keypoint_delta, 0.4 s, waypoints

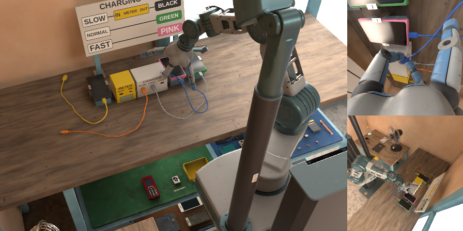R -18 1028 1166, -36 92 16, -41 0 -91, 12, tips 0 -15 158, 113 0 147, 0 16 157, -112 0 147. Base. Camera 1123, 0 74 68, 100 0 0

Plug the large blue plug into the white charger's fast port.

R516494464514502505514501533t500504498i499500501m500494498r502500502 B500500500
